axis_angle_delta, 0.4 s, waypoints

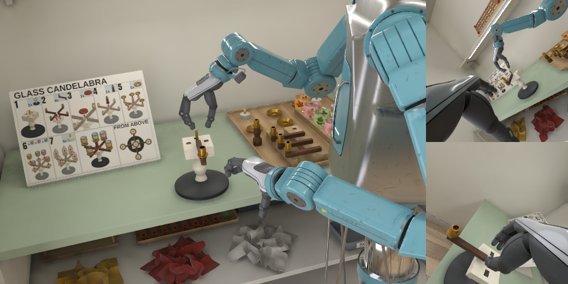R 489 -157 214, 4 5 -100, 97 23 5, 26, tips 15 26 124, 21 67 126, 4 68 125. L 325 114 173, 39 -37 -84, -62 57 -54, 96, tips 15 12 123, 21 -106 124, 4 -106 125. Base. Camera 171 1050 763, 21 -87 -44, -98 -19 -8

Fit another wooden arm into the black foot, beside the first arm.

right position: -2.1 -13.2 0.1; rotation: 0.00 0.07 -1.00 25.7; gripper: 2.6; thumb: 0.0 -0.1 0.0; index: 0.0 0.1 0.0; middle: 0.0 0.0 0.0
left position: 0.0 0.0 0.0
